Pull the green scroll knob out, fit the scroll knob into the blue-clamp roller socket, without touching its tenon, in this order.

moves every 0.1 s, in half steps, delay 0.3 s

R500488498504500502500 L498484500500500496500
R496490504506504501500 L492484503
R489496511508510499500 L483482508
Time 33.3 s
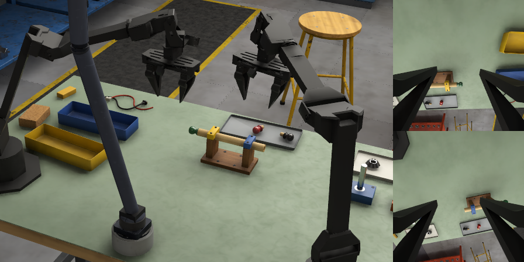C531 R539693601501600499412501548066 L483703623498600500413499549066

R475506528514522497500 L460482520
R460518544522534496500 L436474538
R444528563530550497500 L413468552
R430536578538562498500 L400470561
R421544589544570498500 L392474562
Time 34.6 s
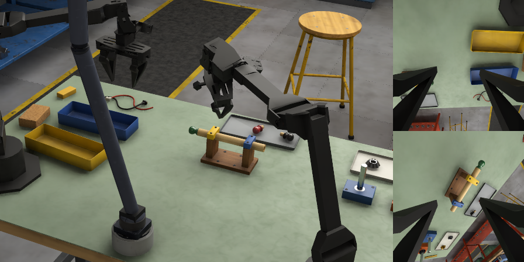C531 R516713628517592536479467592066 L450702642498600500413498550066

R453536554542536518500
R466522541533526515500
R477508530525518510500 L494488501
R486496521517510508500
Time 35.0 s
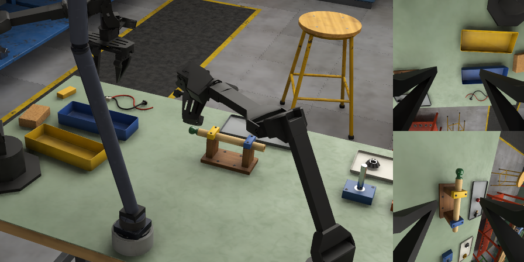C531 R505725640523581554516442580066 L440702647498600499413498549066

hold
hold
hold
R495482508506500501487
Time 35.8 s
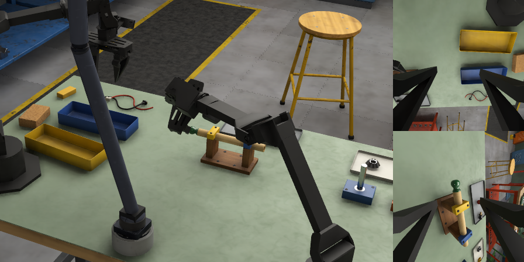C531 R501731645526574561530433568065 L439702647498600499413499549066

R512542559513494487500
R513534555513494489500
R510516545
R507504533
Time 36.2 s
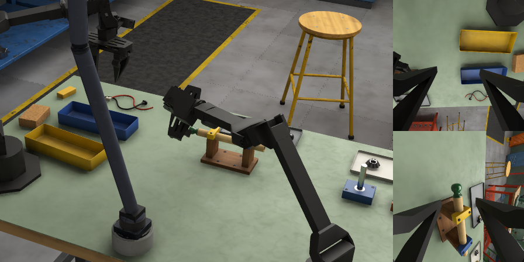C531 R501738650529570565524429566053 L439702647498600499413499549066

hold
hold
hold
R497476510
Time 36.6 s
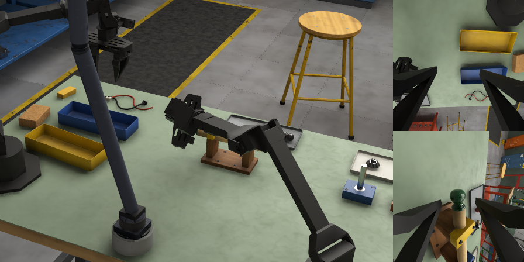C531 R503746656532567567519426565053 L439702647498600499413499549066

R497474510506500503483
R495460506
R496446500508500503460
R496446498508500503461
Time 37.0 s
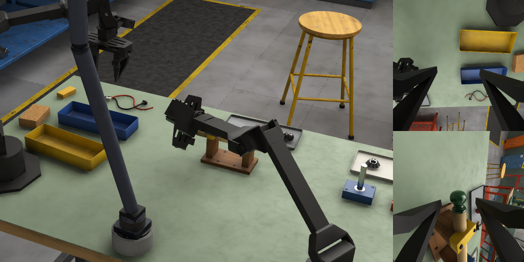C531 R503747657531567568519426564053 L439702647498600499413499549066

R494446499508500505500
R496444502
R496444504
R511444509510502505500
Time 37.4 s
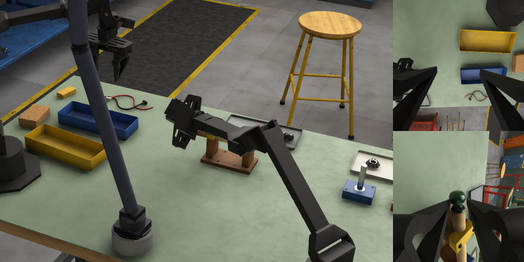C531 R503747657532567567518426565022 L439702647498600499413499549066

R527444515510504505500
R529444515
R531444515
hold
hold
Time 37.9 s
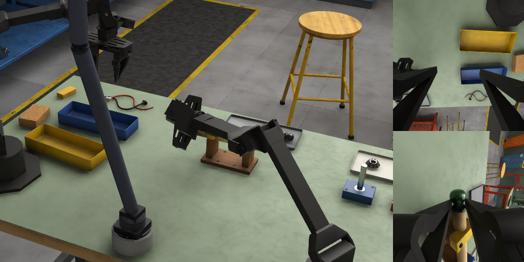C531 R503747657532566568518426564020 L439702647498600499413499549066

R492458503508500503500
R457470492506494503500
R433472484506488505500
R412470476507484507500
R391468465507478507500
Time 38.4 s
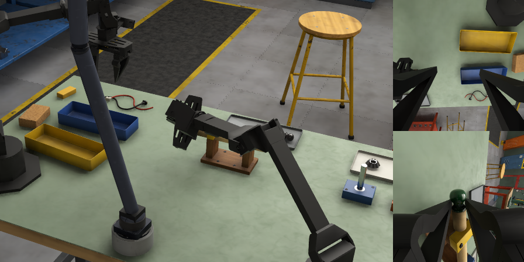C531 R503747657531566568518426564020 L439702647498600499413499549066

R375466458509474509500
R376466456
R382466453507476509500
hold
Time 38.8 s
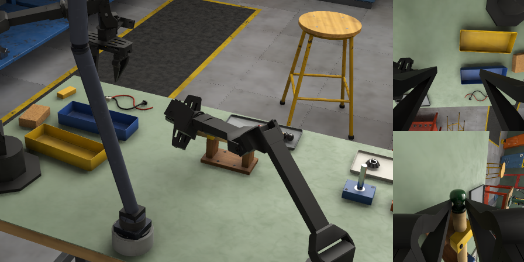C531 R503747657532566568519426564020 L439702647498600499413499549066

hold
R436470476506488505500
R476474498504498502500
R481476506504500502500
R475476508
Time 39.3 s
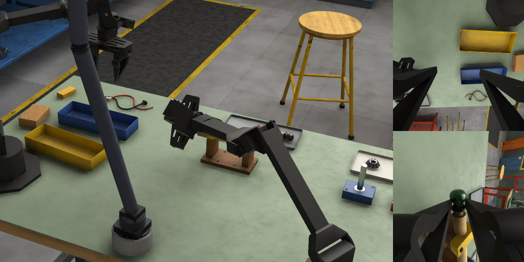C531 R501747658530566569518425564020 L439702647498600499413499549066

R471472509
R473462509
R481432506504496498500
R496400504502492496500
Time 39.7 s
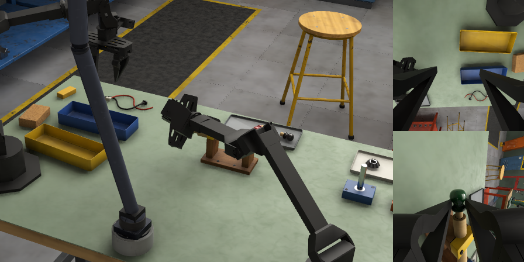C531 R500747658531566569518425564020 L439702647498600499413499549066

R518380496497482488500
R541376488492474479500
R570372483487462469500
R590390478480452460500
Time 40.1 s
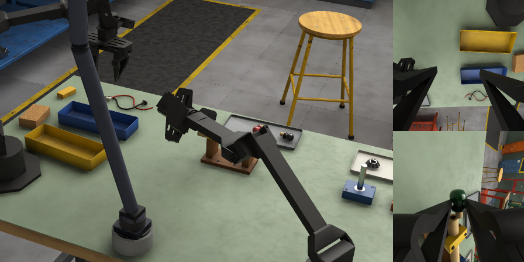C531 R497742659531566568513426566020 L439702647498600499413499549066

R601418475471440451500
R601436469463430444500
R600446467459424444500
R598452465457420446500
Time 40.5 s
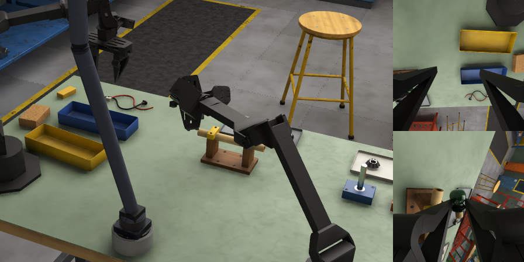C531 R507731655530569566480436575020 L439702647498600499413499549066

R598456463455418447500
R600460461452416451500
R598462461452414455500
R598464461451412461500
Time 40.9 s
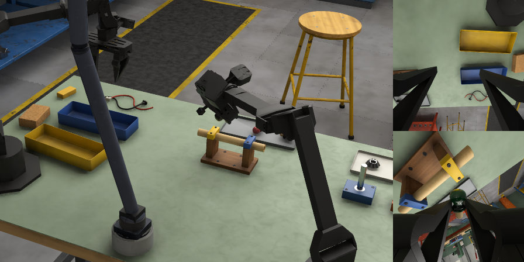C531 R523729650527577558430474566020 L439702647498600499413499549066

R596468461451410465500
R596474459451408469500
R596480459450404475500
R594486459452402481500
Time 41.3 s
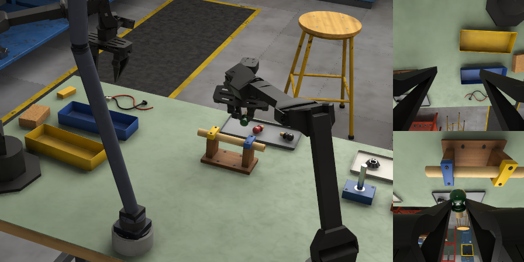C531 R539729644523586545404515522020 L439702647498600499413499549066

R588500464453404487500
R577516469454408494500
R555530475458416498500
R536544483464426501500
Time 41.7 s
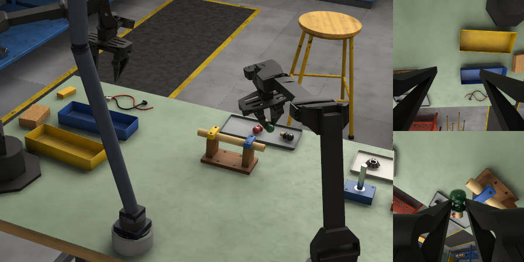C531 R554731638517595527414528458020 L439702647498600499413499549066

R517546494472440503500
R504538500480452504500
R493528505485466505500 L498488502
R487518509491476505500
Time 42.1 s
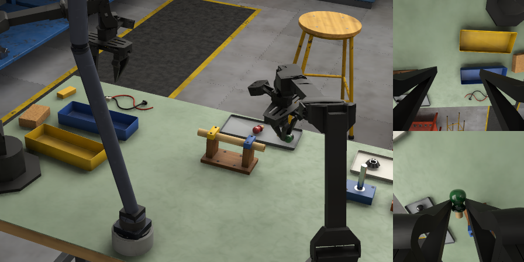C531 R564738633511599509446513417020 L439702647498600499413499549066

R485508511
R485498511
R485490511
R485486511504500500500
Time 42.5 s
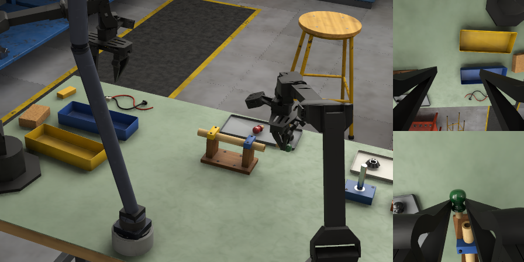C531 R564746633508600500464503407020 L439702647498600499413499549066

R485486509
R489486509
hold
hold
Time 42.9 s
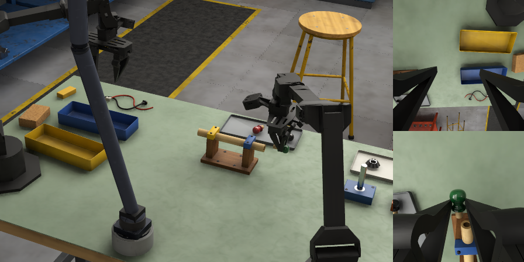C531 R562746633508600500465502407020 L439702647498600499413499549066

R497484508
hold
R495484508
R487478505508498503500
R480474500510496505500
R474474500511494507500
R472472497511494507500
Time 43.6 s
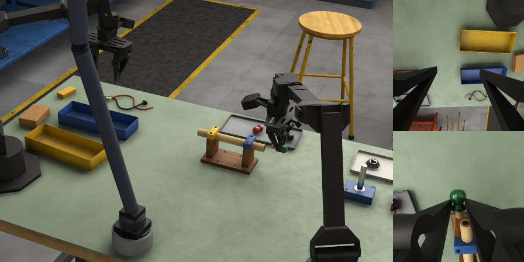C531 R561747634508600499464502407020 L439702647498600499413499549066

R476468500
R482468502510496505500
hold
hold
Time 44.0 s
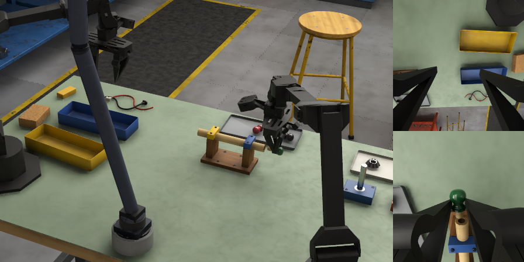C531 R558748633506600501466502406020 L439702647498600499413499549066

hold
R493476505506500503500
R491486507
R491488509504500502500
R487488509
R479488508
R469486505504498502500
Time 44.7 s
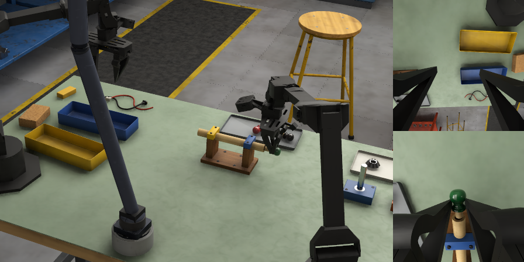C531 R556748633504600501468502405020 L439702647498600499413499549066

R455486504504494504500
R443484503504490504500
R434484500505488507500
R428484497
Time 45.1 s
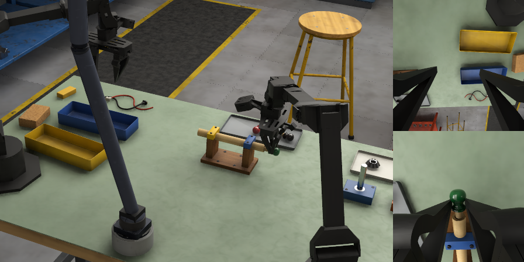C531 R556748633504600501467502406020 L439702647498600499413499549066

R428484497
R430484495
R430484495503486506500
hold
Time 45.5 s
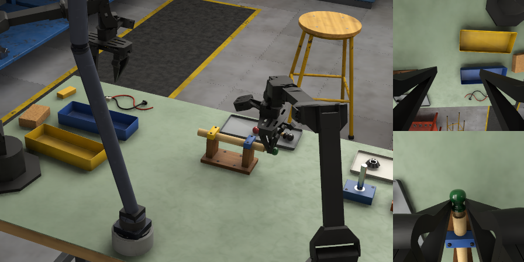C531 R555748633504600501467503406020 L439702647498600499413499549066

hold
R428482499505488507500
R424482501
R406482497505486509500
R388480493507482511500
R373478488507478513500
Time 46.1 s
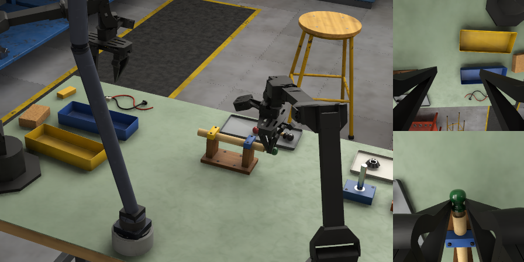C531 R555748634504600501466503406020 L439702647498600499413499549066

R359478487507476513500
R355478486
R353478486
hold
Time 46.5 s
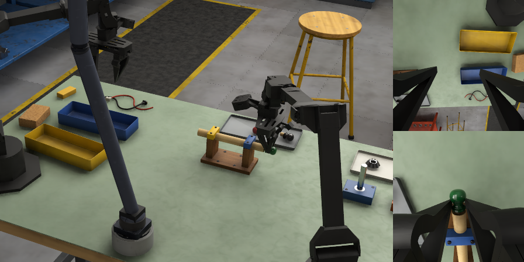C531 R554748634504600502466503406020 L439702647498600499413499549066

R357476484
hold
hold
R367478485507478513500
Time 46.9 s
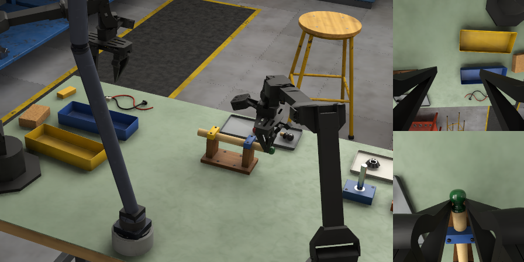C531 R553748634503600502466503406020 L439702647498600499413499549066

R371478488
R361478487
R347476483509474515500
R345476483
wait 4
R420476494507488509500
R488474503506498503500
R520476506506504501500
R537476508506506499500
R541476508
hold
R542476506504508498500
hold
hold
R522474506506504501500
R506474505506502501533
R502474504506500501500
hold
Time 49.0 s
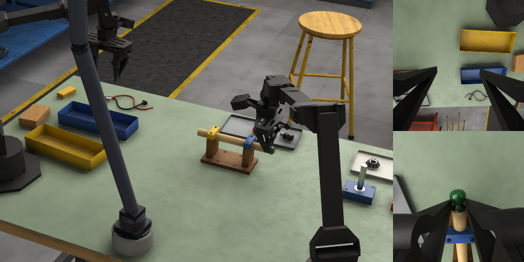C531 R553748634503600502467503406020 L439702647498600499413499549066

hold
hold
hold
R498470504506500503513
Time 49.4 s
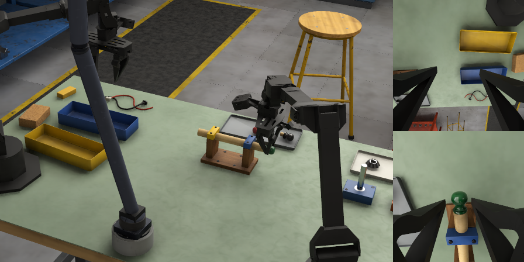C531 R554748635503600502466503406044 L439702647498600499413499549066

R496450504508500503500
R496426502510500503500
R499390492
R500358480512498503500
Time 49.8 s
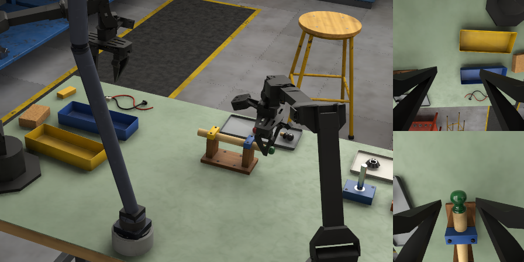C531 R553748634503600501466502406062 L439702647498600500413499549066

R502348460
R505356446508498503500
R505378446
R505406452
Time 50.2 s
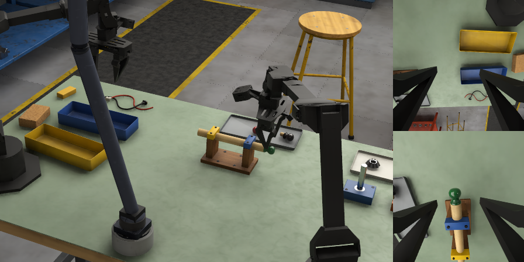C531 R554736631503600502467503406066 L439702647498600500413499549066

R501436468
hold
hold
hold
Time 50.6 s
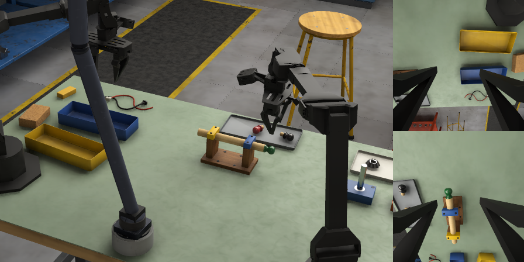C531 R555723624503600502467503406066 L439702647498600500413499549066

hold
hold
hold
hold
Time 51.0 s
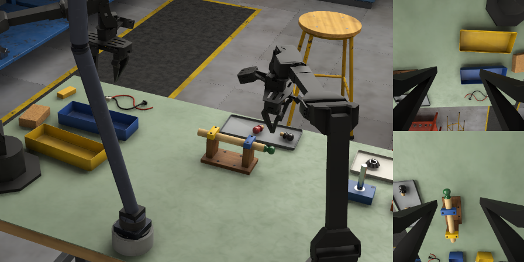C531 R555722623503600502467503406066 L439702647498600500413499549066

hold
hold
hold
hold
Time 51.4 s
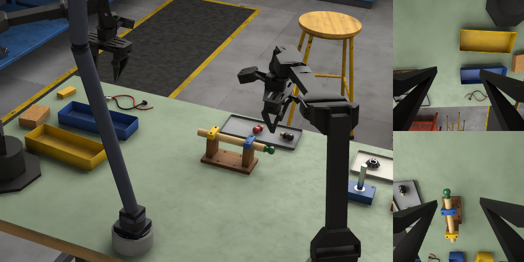C531 R555722623503600502467503406066 L439702647498600500413499549066

hold
hold
hold
hold
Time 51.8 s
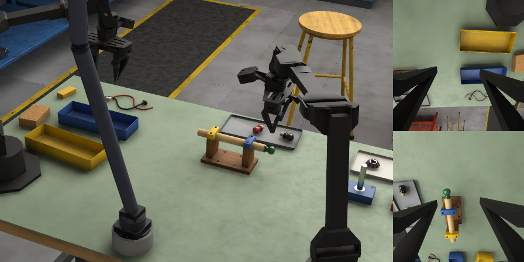C531 R555722623503600502467503406066 L439702647498600500413499549066

done
